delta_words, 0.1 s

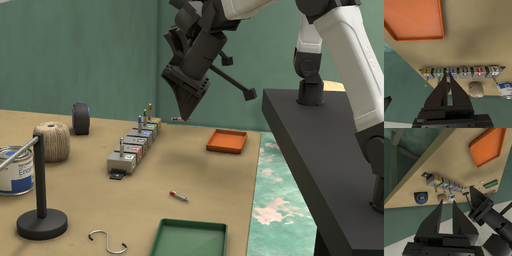R -1 327 1362, -43 64 -64, 61 -33 -72, 24. L 4 378 1202, -47 86 19, -21 10 -97, 7. Camera 461, 1 32 95, 100 -4 0

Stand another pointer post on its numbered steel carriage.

R left 5 near 23 tipnear 7 cw 4 tipright 4 L right 2 up 3 near 10 tipaway 3 cw 11 tipright 1 close 7
